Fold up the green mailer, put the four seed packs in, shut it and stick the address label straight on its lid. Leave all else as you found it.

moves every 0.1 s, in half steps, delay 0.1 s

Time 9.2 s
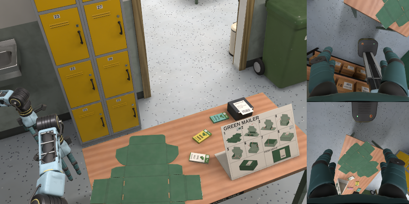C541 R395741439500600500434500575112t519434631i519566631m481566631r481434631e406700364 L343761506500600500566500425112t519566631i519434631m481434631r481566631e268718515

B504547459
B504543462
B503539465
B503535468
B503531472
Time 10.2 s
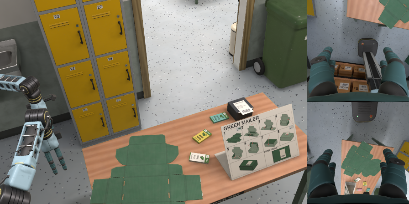C541 R384741448500600500453500588112t519434631i519566631m481566631r481434631e378700373 L348761525500600500547500412112t519566631i519434631m481434631r481566631e277718550

hold
B500502498
B501505497
B501509493
B501512490
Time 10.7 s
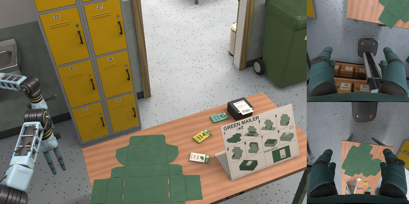C541 R383741448500600500455500589112t519434631i519566631m481566631r481434631e375700374 L349761526500600500546500411112t519566631i519434631m481434631r481566631e278718553

B501516487
B502520484
B502523480
B502526478
B503529475
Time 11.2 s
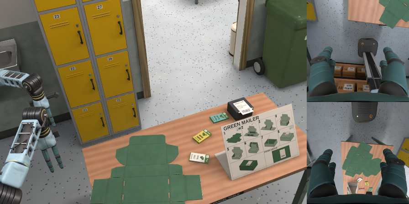C541 R381741451500600500459500591112t519434631i519566631m481566631r481434631e369700377 L350761531500600500541500409112t519566631i519434631m481434631r481566631e281718561

B503533472
B504536469
B504539467
B505542465
B504545462
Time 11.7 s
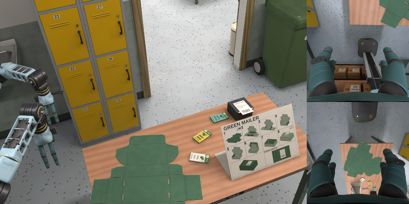C541 R377741457500600500468500595112t519434631i519566631m481566631r481434631e358700385 L354761539500600500532500405112t519566631i519434631m481434631r481566631e288718577

B505548460
B505551457
B506553455
B506555453
B507558451
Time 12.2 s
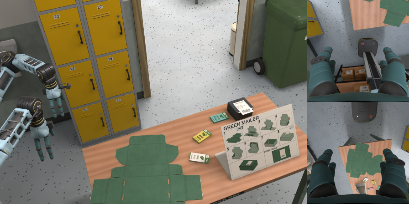C541 R371741467500600500483500598112t519434631i519566631m481566631r481434631e342700398 L361761551500600500517500402112t519566631i519434631m481434631r481566631e301718598

B508561449
B508563447
B508564446
B508565444
B508567443
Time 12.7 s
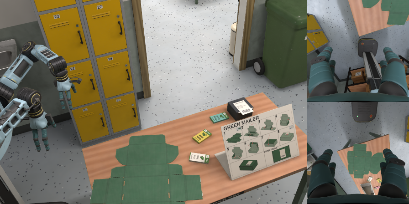C541 R368741480500600500501500600112t519434631i519566631m481566631r481434631e326700417 L373761565500600500499500400112t519566631i519434631m481434631r481566631e322718621

B508569441
B509571440
B510572439
B509572439
B509573438
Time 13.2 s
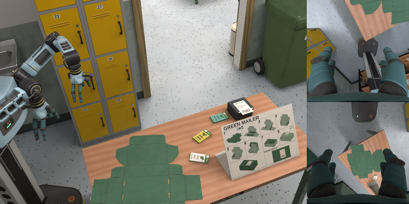C541 R365740495500600500522500598112t519434631i519566631m481566631r481434631e312700442 L388761577500600500478500402112t519566631i519434631m481434631r481566631e351718643

B509574438
B510574437
B510574437
B510574437
B510575437
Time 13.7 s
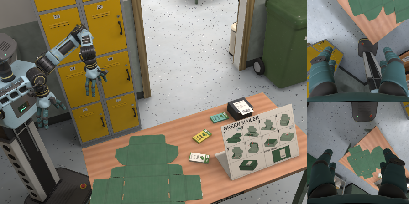C541 R367740511500600500543500590112t519434631i519566631m481566631r481434631e303700471 L407761586500600500457500410112t519566631i519434631m481434631r481566631e386718658

B510574437
B509574437
B509573438
B509572439
B509571440
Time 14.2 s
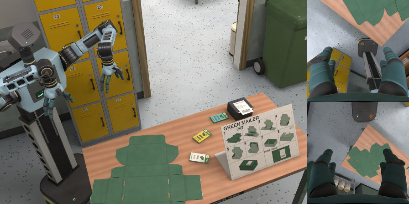C541 R372741527500600500562500579112t519434631i519566631m481566631r481434631e301700502 L428761591500600500438500421112t519566631i519434631m481434631r481566631e423718666

B509570440
B509569441
B509568443
B508566445
B507564446
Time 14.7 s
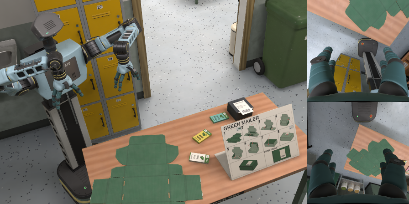C541 R380741540500600500577500564112t519434631i519566631m481566631r481434631e306700531 L449761591500600500423500436112t519566631i519434631m481434631r481566631e459718666

B507562447
B507560449
B507558451
B507555453
B506553455
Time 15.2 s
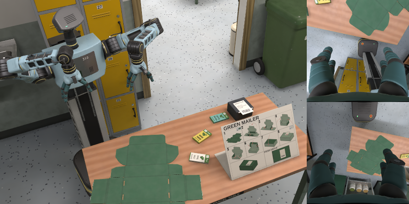C541 R390741550500600500587500549112t519434631i519566631m481566631r481434631e314700555 L466761588500600500413500451112t519566631i519434631m481434631r481566631e490718659

B506551457
B505548459
B505545462
B504542465
B504539467
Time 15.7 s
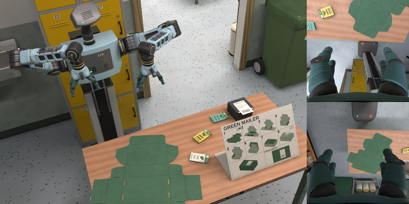C541 R398741557500600500594500535112t519434631i519566631m481566631r481434631e325700573 L480761582500600500406500465112t519566631i519434631m481434631r481566631e514718649

B503536470
B503532472
B503529475
B503526478
B502523481
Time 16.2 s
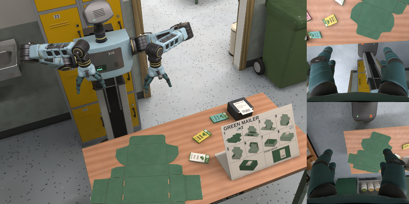C541 R405741561500600500597500525112t519434631i519566631m481566631r481434631e333700584 L488761578500600500403500475112t519566631i519434631m481434631r481566631e530718641

B501519484
B501515487
B501512490
B501508493
B500505496
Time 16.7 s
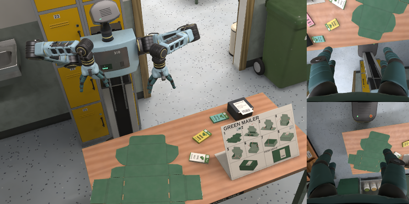C541 R409741563500600500598500520112t519434631i519566631m481566631r481434631e338700590 L493761575500600500402500480112t519566631i519434631m481434631r481566631e537718636

B502503498
B510507495
B522515488
B534523481
B543530476
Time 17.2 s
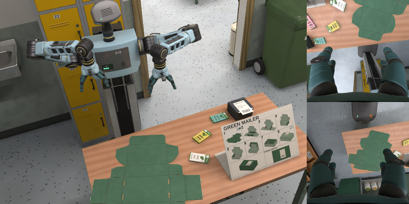C541 R409740561500600500598500518112t519434631i519566631m481566631r481434631e341700589 L494760571500600500402500482112t519566631i519434631m481434631r481566631e541718630

B549534473
B552536472
B552535472
B549533474
B542528477
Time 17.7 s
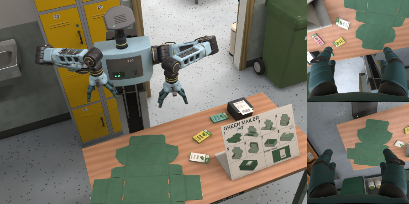C541 R422741539500600500600500508112t519434631i519566631m481566631r481434631e355700575 L507762542500600500400500492112t519566631i519434631m481434631r481566631e558718597

B532522482
B520514488
hold
hold
hold
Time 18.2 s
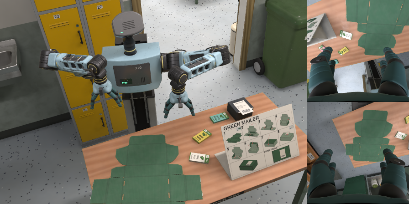C541 R427741526500600501600500503112t519434631i519566631m481566631r481434631e362700567 L513762524500600501400500497112t519566631i519434631m481434631r481566631e567718577

hold
hold
hold
hold
hold
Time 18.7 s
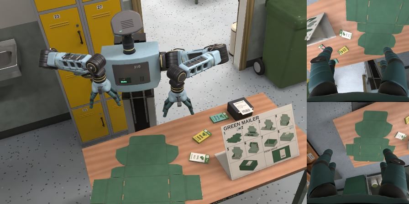C541 R427741527500600500600500503112t519434631i519566631m481566631r481434631e362700566 L512761525500600500400500497112t519566631i519434631m481434631r481566631e566718578

hold
hold
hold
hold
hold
